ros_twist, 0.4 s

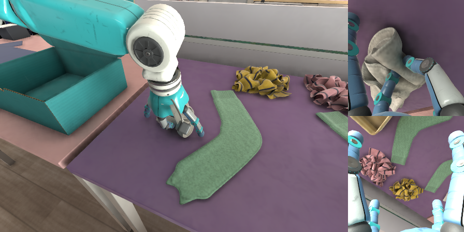R 477 -345 1174, 0 0 -100, 0 100 0, 126, tips 0 -73 123, 72 0 123, 0 72 123, -72 0 123. L 406 137 820, 21 -1 -98, -97 7 -21, 2, tips 0 3 123, 76 0 122, 0 -12 123, -75 0 122. Base. Head 22 42. Camera 154 31 1091, 69 28 -67, 37 -93 0

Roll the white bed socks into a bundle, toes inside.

right_twist: {linear: {x: 0.000, y: 0.000, z: 0.000}, angular: {x: 0.00, y: 0.00, z: 0.00}}
right_gripper: {position: 0.126}
right_thumb: {thumb_x: 0.000, thumb_y: 0.000, thumb_z: 0.000}
right_index: {index_x: 0.000, index_y: 0.000, index_z: 0.000}
right_middle: {middle_x: 0.000, middle_y: 0.000, middle_z: 0.000}
right_ring: {ring_x: 0.000, ring_y: 0.000, ring_z: 0.000}
left_twist: {linear: {x: 0.012, y: 0.004, z: 0.049}, angular: {x: 0.01, y: 0.07, z: 0.08}}
left_gripper: {position: 0.000}
left_thumb: {thumb_x: 0.000, thumb_y: 0.000, thumb_z: 0.000}
left_index: {index_x: 0.000, index_y: 0.000, index_z: 0.000}
left_middle: {middle_x: 0.000, middle_y: 0.000, middle_z: 0.000}
left_ring: {ring_x: 0.000, ring_y: 0.000, ring_z: 0.000}
cmd_vel: {linear: {x: 0.000, y: 0.000}, angular: {z: 0.000}}
head: {pan: 0.00, tilt: 0.00}
